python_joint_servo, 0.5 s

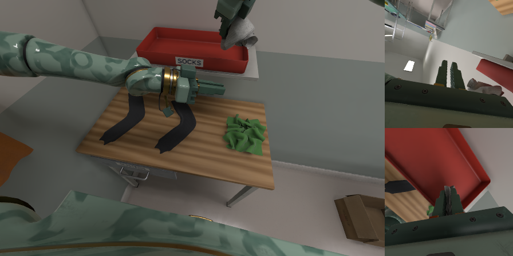R joints 118 -2 -111 48 -95 78 -39, 647 16 1239, 45 14 -88, 83 -44 35, 11. L joints 103 47 -115 119 -112 -7 -149, 447 6 1169, 27 -94 -22, 94 31 -17, 9. Torso joints 407. Base. Head 11 54. Camera 115 14 1434, 57 12 -81, 20 -98 0
right.servo_j([2.058, -0.037, -1.937, 0.840, -1.650, 1.366, -0.680])
right.gripper.move(0.011)
left.servo_j([1.795, 0.813, -2.001, 2.081, -1.953, -0.127, -2.599])
left.gripper.move(0.009)
torso.move(0.407)
base.move(0.000, 0.000, 0.000)
head.move(0.199, 0.949)

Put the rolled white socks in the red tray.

right.servo_j([2.000, -0.117, -1.937, 0.712, -1.672, 1.272, -0.947])
right.gripper.move(0.008)
left.gripper.move(0.010)
